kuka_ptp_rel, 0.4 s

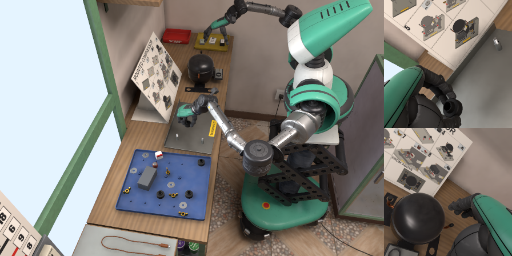R joints 111 74 -79 114 78 -80 40, 523 -296 1042, -1 0 -100, 100 0 -1, 96, tips 15 -12 123, 21 106 124, 4 106 125, -13 107 122, -28 104 102. L joints 94 61 -86 114 61 -60 43, 552 176 884, 1 0 -100, -96 28 -1, 24, tips 15 -25 124, 24 -64 125, 6 -63 126, -10 -41 60, -22 -41 55. Torso joints 192. Base. Camera 288 1082 1848, 18 -66 -73, -97 -26 0

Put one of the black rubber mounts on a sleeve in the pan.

L: PTP_REL {A1 0.33, A2 -17.00, A3 0.88, A4 -10.54, A5 -2.95, A6 -4.29, A7 4.95}
L: GRIP(9.5)
L: SET_little({little_x 0.3, little_y -0.4, little_z -1.0})
